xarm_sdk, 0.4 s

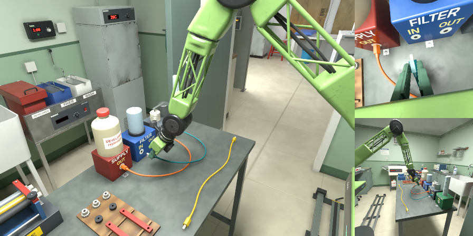R 867 152 59, 52 9 -85, 9 -99 -5, 17. Base. Camera 343 695 662, 50 -71 -49, -82 -57 -2
arm.set_servo_cartesian([866.7, 152.2, 59.2, -176.6, -31.5, 3.5])
arm.set_gripper_position(136)
base.move(0.0, 0.0, 0.0)

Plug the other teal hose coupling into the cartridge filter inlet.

arm.set_servo_cartesian([885.8, 146.2, 41.3, -176.7, -31.4, -1.8])
arm.set_gripper_position(0)
base.move(0.0, 0.1, 0.0)
